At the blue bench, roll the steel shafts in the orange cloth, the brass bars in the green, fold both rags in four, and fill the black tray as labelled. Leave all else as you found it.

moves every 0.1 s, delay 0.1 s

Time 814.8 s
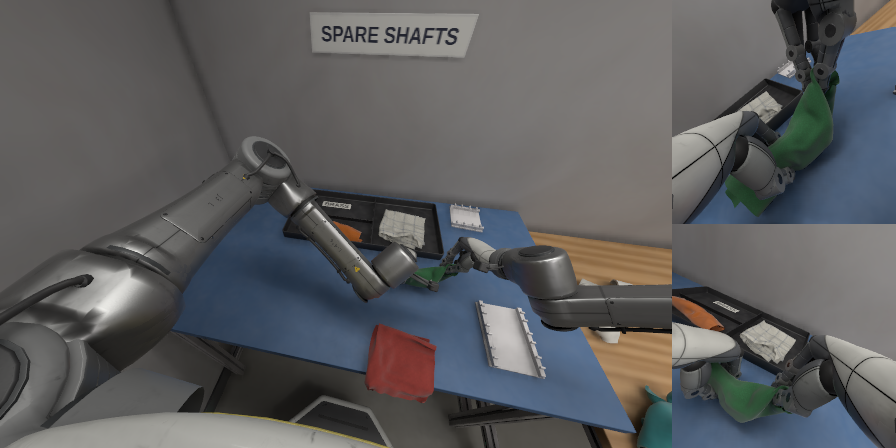C546 R577632337472596509511494599000t517540635i526554636m509554637r489551631e649539262 L551651340507600498458501409000t517460632i525443635m504447634r489441631e461561343 E512546

R498492499t506542477 L498486500t504466484
R497492500t506542477 L498487500t504466483e500489501
R496491500t506542478 L497488500t504466483m501510495e499489501
R495489501t506542478 L496486501t504466483e499489501
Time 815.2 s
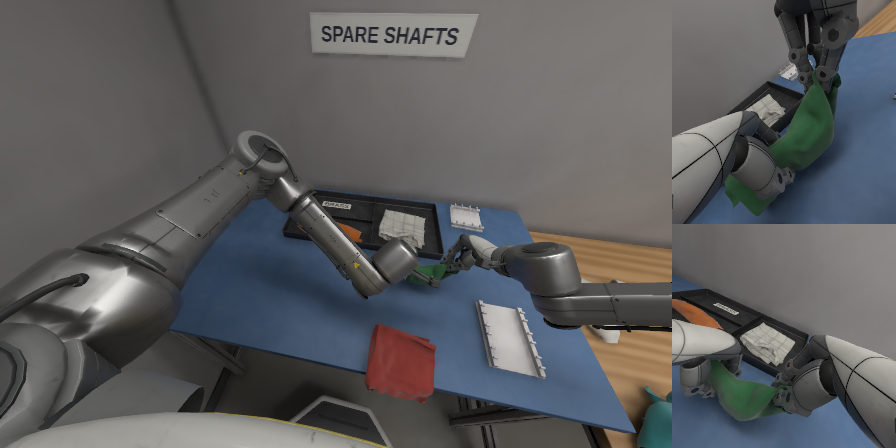C546 R577630337472596509511494599000t517540635i526554636m509554637r489551631e649538262 L550648340507600498458501409000t517460632i525443635m504447634r489441631e460558344 E512546

R495488502t506542478 L495485502t504466483
R494487503t506542477 L494484503t504466483i494524489
R494487503t506542477 L494483504t504466483
R494487503t506542477e495489507 L494484503t504466484
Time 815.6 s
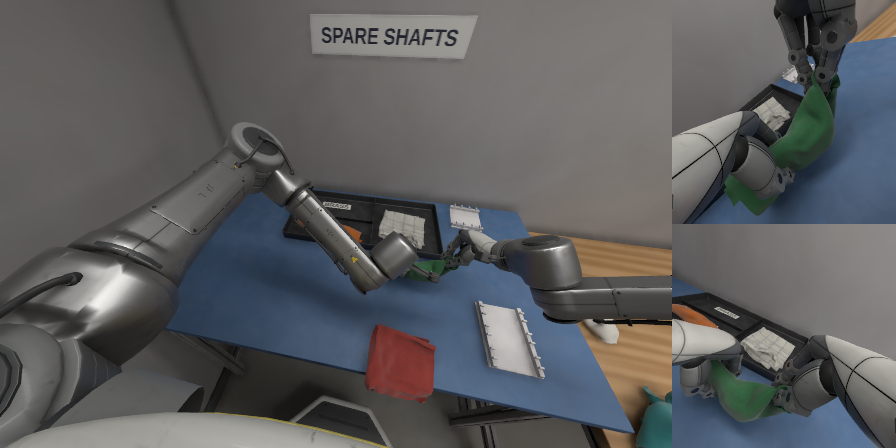C546 R575626339472596509511494599000t517540635i526554636m509554637r489551631e648535263 L549643341507600498458501409000t517460632i526442636m506447634r489441631e457554344 E512546

R495488503t506542478 L494486502t504465483
R495490502t506542478 L495487502t504465483m500510494
R496492501t506542477 L496490502t504465483
R497494500t506542477 L498492501t504465483
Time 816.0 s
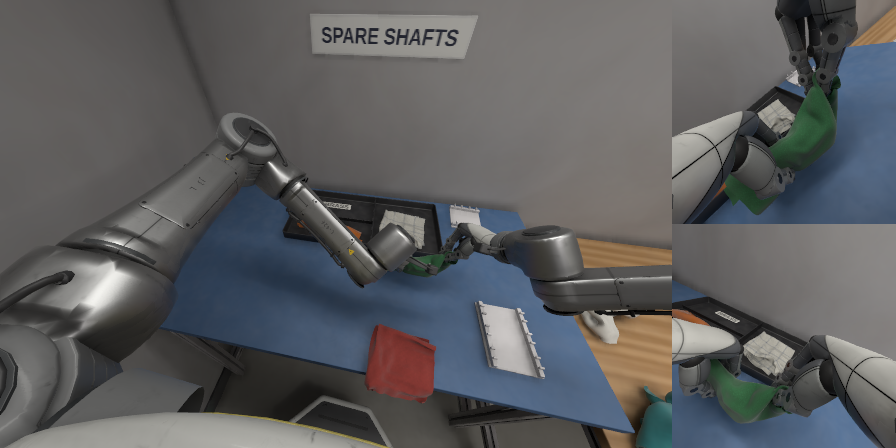C546 R574622340472596509511494599000t517540635i526554636m509554637r489551631e647531264 L547639343507600498458501409000t517461632i527442636m507447634r489441631e455551345 E512546

Rt506542477 L498495499t504465483
Rt506542478 Lt504464483i493525489
Rt506542478 Lt504464483
Rt506542477 Lt504464483i493526488m498511495
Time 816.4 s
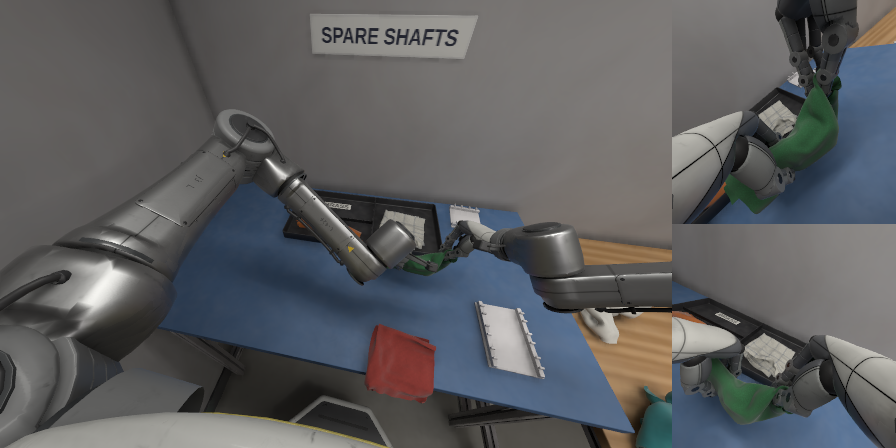C546 R574621340472596509511494599000t517540635i526554636m509554637r489551631e647531265 L547638343507600498458501409001t517461633i526442636m508447634r489441631e455550345 E512546

Rt506542477 Lt505463482m498511494
Rt506542477 Lt505463482i494527487
Rt506542477 Lt505462482m497511494
Rt506542477 Lt505462481
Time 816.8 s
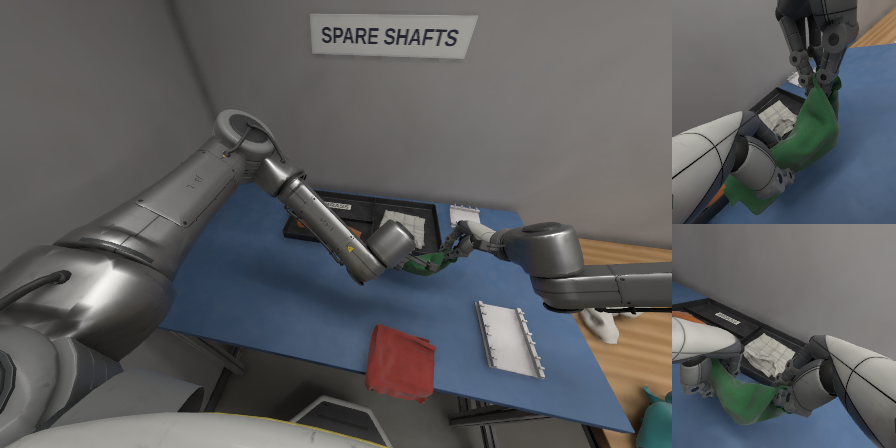C546 R574621340472596509511494599000t517540635i526554636m509554637r489551631e647531265 L547638343507600498458501409001t517462633i525442636m509447635r489442630e455550345 E512546

Rt506542477 Lt505462481
R497498501t506542478 L498496501t505462481
R496498503t506542478 L496496503t505462482e499495501
R494498506t506542477 L493496506t505462482
R492497509t506542477 L491496508t505462481
R489497512t506542477 L489495512501500500500t505462481
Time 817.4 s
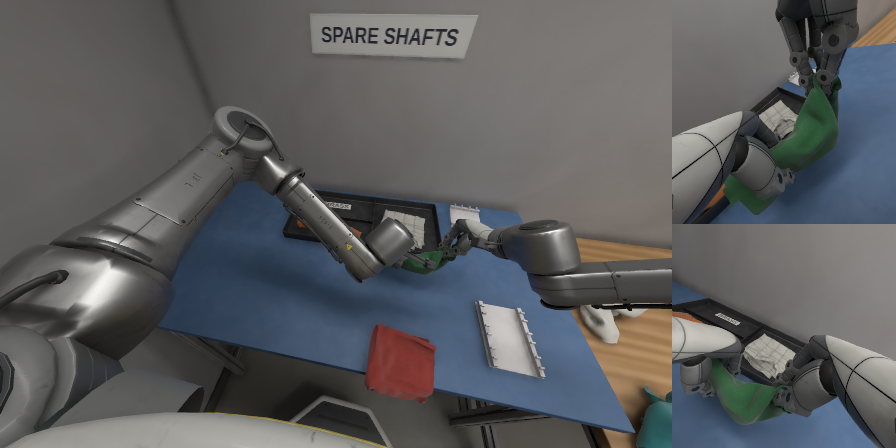C546 R572620342472596508511494599000t517540635i526554636m509554637r489551631e646531267 L545638345507600498458501409001t517462633i525442636m509447635r489442630e453549345 E512546

R486497515t506542477 L486495516t505462481
R484497519501500500500t506542477 L484495519t505462481
R482496521t506542477 L482495522t505462481e481492501
R481496523t506542477 L482495524t505462481e481491501
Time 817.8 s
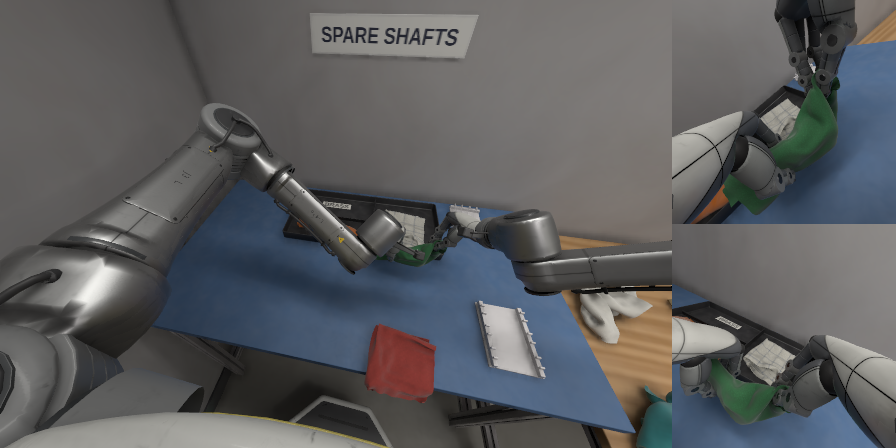C546 R567620349472596509511494599000t517540635i526554636m509554637r489551631e641531276 L540637352507600499458501409001t517462633i525442636m509447635r489442630e446547345 E512546

R481495523501500500500t506542477 L481494525501501500500t505462481e480492500
R481496524t506542477 L481495524t505462481e481496499
R481496524t506542477 L481494525501500499500t505462481e481494499
R481497525501500499500t506542477 L480494526t505462481
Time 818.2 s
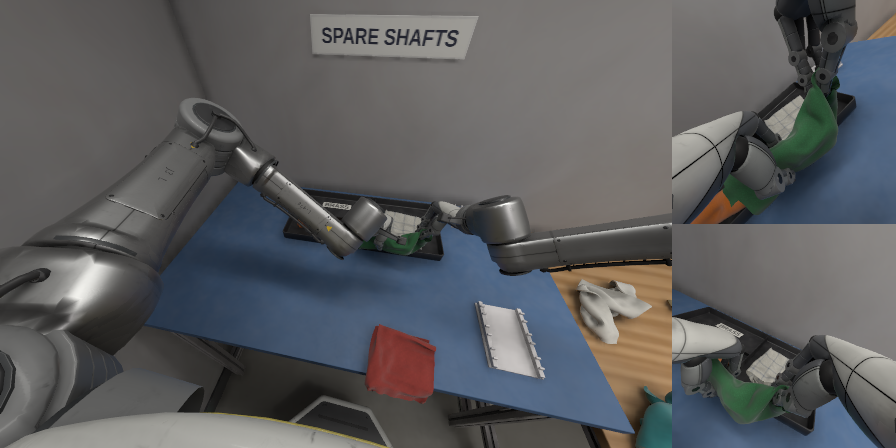C546 R560619360472595509511494599000t517540635i526554636m509554637r489551631e634531286 L533637362507600499458502409001t517462633i525442636m509447635r489442630e438545345 E512546

R480497526t506542477e479501525 L480495526501500500500t505462481
R480497526502500500500t506542477e478502524 L480496526501500500500t505462481
R480497527t506542477e475502525 L480496527t505462481
R480498527t506542477 L480496528501500500500t505462481
